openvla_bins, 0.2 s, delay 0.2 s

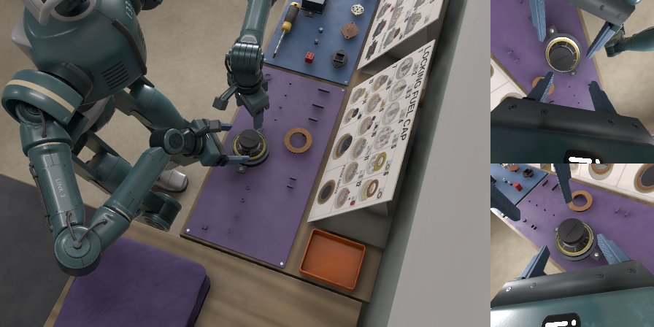R -25 -51 1288, 71 -2 70, 43 80 -42, 92. L 10 -123 1256, 4 45 89, -52 -75 40, 69. Base. Camera 1182, -3 -46 -89

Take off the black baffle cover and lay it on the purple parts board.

128 128 128 128 128 128 213 128 137 130 127 109 92 160 128 128 128
